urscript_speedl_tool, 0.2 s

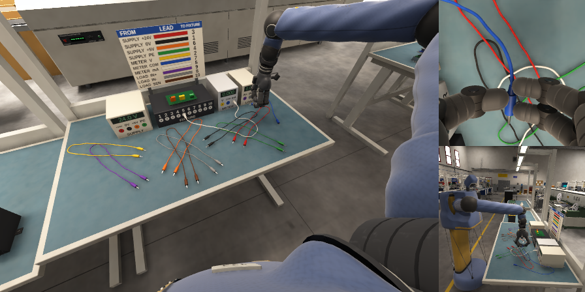R 193 522 767, -7 100 5, 24 6 -97, 3, tips 0 -15 159, 15 10 160, -15 12 161. Base. Head -15 48. Camera 645, 0 75 67, 100 0 0

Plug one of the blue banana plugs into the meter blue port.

speedl(in_tool([-0.125, -0.030, 0.013, 0.29, 0.15, 1.45]), a=5)
rq_move(255)
set_thumb([0.000, 0.000, 0.000])
set_index([0.000, 0.000, 0.000])
set_middle([0.000, 0.000, 0.000])
set_base([0.000, 0.000, 0.00])
set_head([0.00, 0.00])
